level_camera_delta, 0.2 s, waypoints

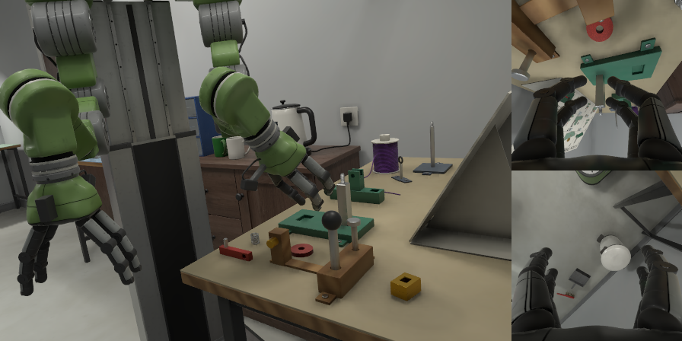R -290 243 520, 0 100 0, 100 0 -1, 126, tips 18 -74 147, 18 74 147, -18 74 147, -18 -74 147. L 83 216 697, 50 81 31, -52 0 85, 29, tips 18 23 147, 18 -22 147, -18 -23 147, -18 23 147. Base. Camera 322, -3 22 98, 99 12 0

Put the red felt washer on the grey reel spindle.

R500500500 L493516498500496500514t500510500i500490500m500490500r500510500 B500500500
